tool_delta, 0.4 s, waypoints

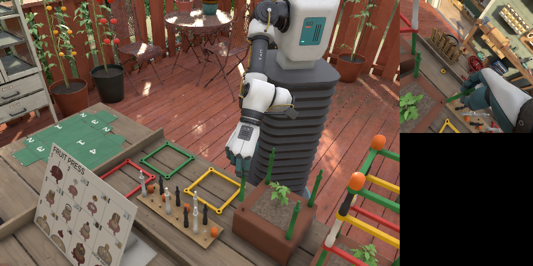R 130 588 616, 0 100 -3, -43 -2 -90, 6, tips 15 36 124, 24 57 125, 7 56 125, -10 42 56, -22 41 51. Base. Camera 869, 0 59 81, 100 0 0

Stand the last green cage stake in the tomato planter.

R509499524500500499494t502510497i499495498m500496498r500501499l500501500 B500500500
